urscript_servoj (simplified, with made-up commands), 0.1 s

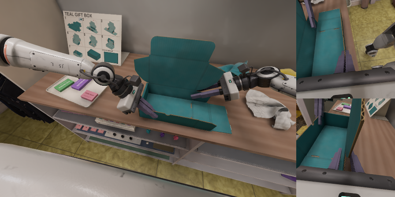R joints 79 49 -95 74 -35 59 -88, 536 -139 55, 1 82 -57, 100 -2 0, 29. L joints 105 46 -123 120 -69 30 -37, 380 35 53, 1 -64 -77, -100 2 -3, 3. Torso joints 360. Base. Head 11 52. Camera 144 16 462, 61 12 -78, 20 -98 0
right: servoj([1.3775, 0.8532, -1.6646, 1.2947, -0.6050, 1.0360, -1.5309])
right: rq_move(196)
left: servoj([1.8331, 0.8091, -2.1401, 2.1018, -1.1996, 0.5173, -0.6472])
left: rq_move(250)
set_torso([0.360])
set_base([0.000, 0.000, 0.0000])
set_head([0.2005, 0.9018])

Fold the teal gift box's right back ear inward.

right: servoj([1.2889, 0.9139, -1.6113, 1.2067, -0.5426, 1.1358, -1.6712])
left: servoj([1.8286, 0.8130, -2.1394, 2.0995, -1.1967, 0.5177, -0.6543])
left: rq_move(254)
set_base([0.000, 0.000, -0.0004])
set_head([0.2031, 0.8989])
